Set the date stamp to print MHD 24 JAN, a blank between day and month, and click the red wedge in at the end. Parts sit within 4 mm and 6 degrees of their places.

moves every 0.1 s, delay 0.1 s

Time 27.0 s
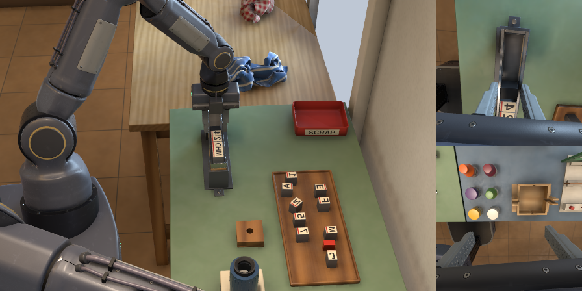C543 R508697327500600500513500401110e435629352 L499758538500600500600500506035e453640515

L517480477500508500500
L531488459500515500500
L539495450500521500500
L539499449500525500500
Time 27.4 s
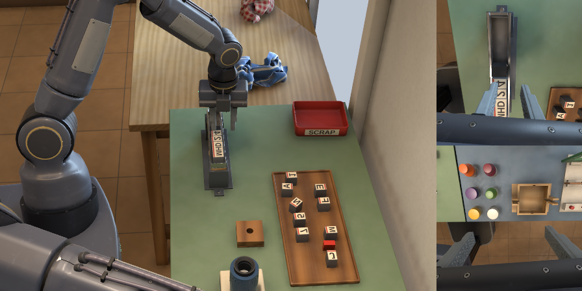C543 R508697327500600500513500401110e435629352 L508751526500600500600500491035e455639509

L539501448500529500500
L539503447500532500500
L538504449500534499500
L539505448500536499500
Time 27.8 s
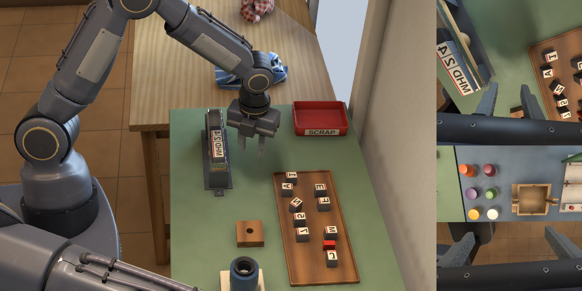C543 R508697327500600500513500401110e435629352 L524752505499600500587500451035e466643502

L538506449500536500500
L539507449500535500500
L538509450500533499500
L538510449499532499500
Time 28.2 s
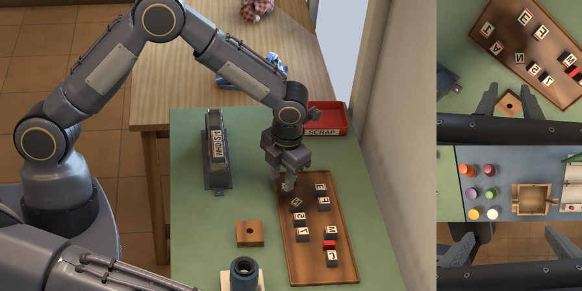C543 R508697327500600500513500401110e435629352 L540755483499600500551501414035e479653494

L538512450499529500500
L537514452500526500500
L532516458500520499500
L527516465500514499500
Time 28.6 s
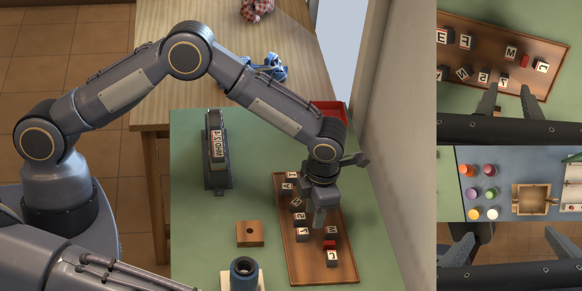C543 R508697327500600500513500401110e435629352 L556761462499600500513500401035e491669482

L519514475500509499500
L512511484499505499500
L505505494
hold
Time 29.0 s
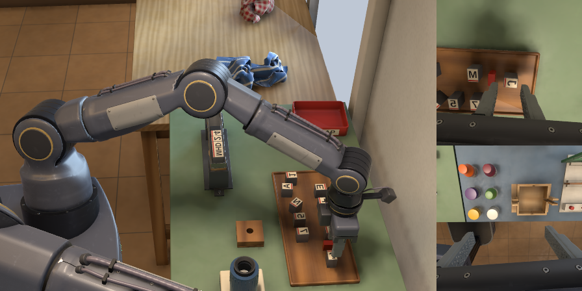C543 R508697327500600500513500401110e435629352 L563766452500600500501500400035e495678477

hold
hold
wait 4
L497507501
L496515501
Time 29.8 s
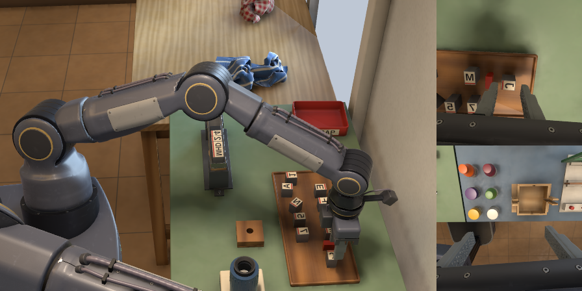C543 R508697327500600500513500401110e435629352 L563767452500600500501500400035e495678477

L497518501
L499515501
L499510501
L499506501500500500485
